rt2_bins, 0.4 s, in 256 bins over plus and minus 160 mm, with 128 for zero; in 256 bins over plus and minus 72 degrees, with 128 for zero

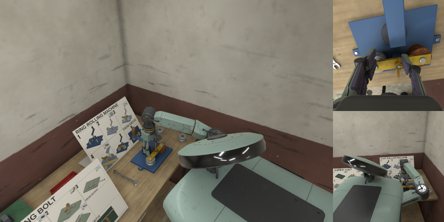R 645 -176 931, 0 0 -100, 2 -100 0, 56. Base. Camera -46 448 1843, 55 -61 -57, -74 -67 0

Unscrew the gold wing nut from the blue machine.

0 104 149 128 128 128 128 137 128 128 128
